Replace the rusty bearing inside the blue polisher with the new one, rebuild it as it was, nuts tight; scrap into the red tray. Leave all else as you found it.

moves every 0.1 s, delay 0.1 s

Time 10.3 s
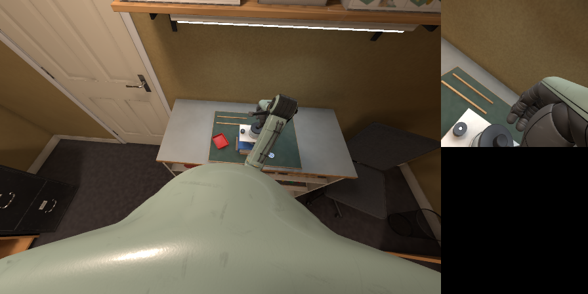C562 R549650368501600500509500600036t520529649i531584650m508583650r486548580e521654286

hold
R501504501
R502511503
R503517503
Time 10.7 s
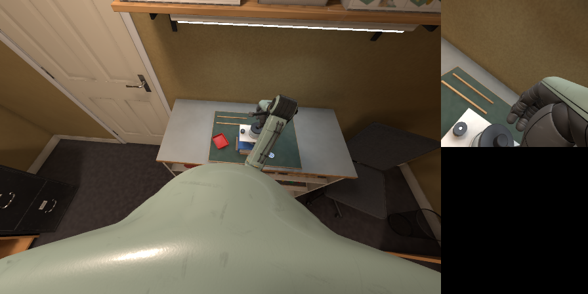C562 R550652369500600500509500600036t520529649i531584650m508583650r486548580e521654285

R501520501t500501500
R500519500t500505500i500497500m500496500
R500513500t500508500i500494500m500493500
R500508500t500510500i500491500m500490500
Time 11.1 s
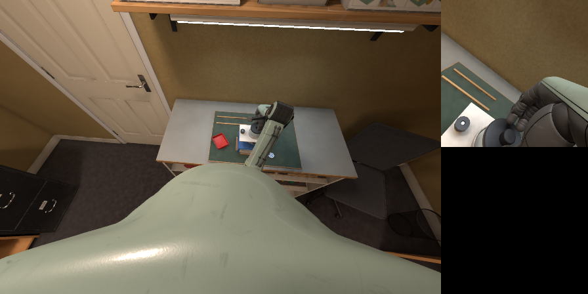C562 R550660369500600500509500600028t520533649i531581650m508580650r486548580e519656281

Rt500505500i500490500m500495500
Rt500504500i500496500m500495500
Rt500501500i500501500m500499500
Rt501510497i499497499m500496498r500500498
Rt501518494i499492497m500493496r500500496
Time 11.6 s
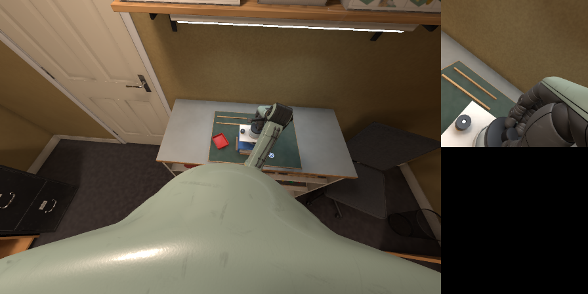C562 R550661369500600500509500600018t520538649i531575650m508574650r486548580e518657280

Rt501516495
R500495500i499491497m500492497r500500496
R500488500i499492498r500500497
R500483500t501516495i498491498r500500497
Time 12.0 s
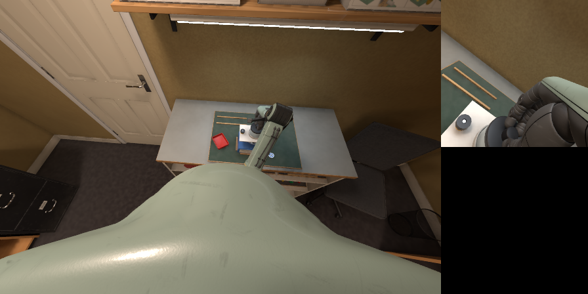C562 R550660369500600500509500600014t520540648i531574650m508573649r487548575e519656281

R500481500r500501497
R505478500500502501500t502518494i498490497m499491497r500501497
R514476502500505501500t502521493i498489496m499490496r500501497
R528479504500508500500t502522492r500501497
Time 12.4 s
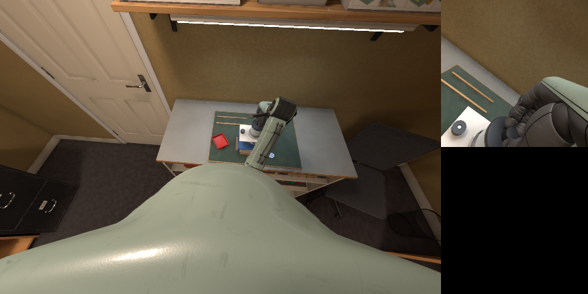C562 R552651369500600500512500599014t520540648i531574650m508572650r486549571e523653287

R541482506500510500500
R548487507500511500500r500501498
R551492507500512500500
R547503506500512499500
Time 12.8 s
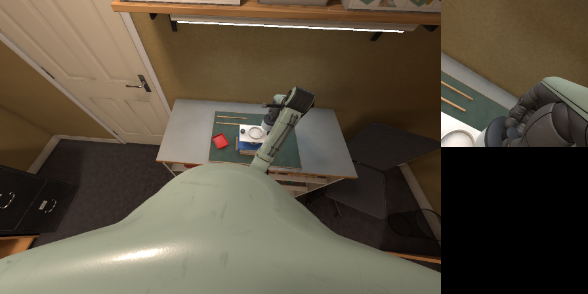C562 R570645372499600500527501596013t520540648i530574650m508572650r486550568e533647293

R541516506500511499500
R532530505501511499500
R525540504501512499500
R518548502500512499500
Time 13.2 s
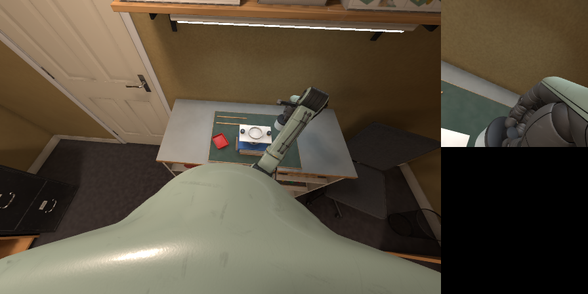C562 R587654374499600500543501590013t520541648i530574650m508572650r486551568e534647291

R513551501500512499500
R508552501501512499500
R504553501501512499500
R502550501500511498500
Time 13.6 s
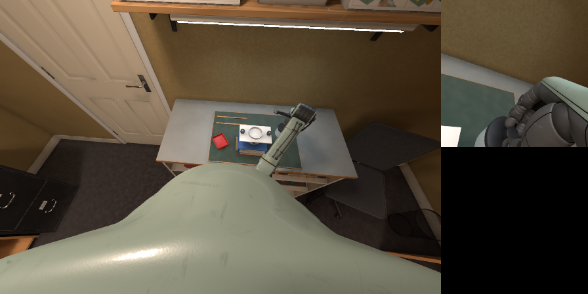C562 R592676375499600500559501581013t520541648i530574650m508572650r486551568e529652285

R500545500500510498500
R499534500501507499500
R498522500t501520493r500501500
R498512499t500510497i499495498m500495498
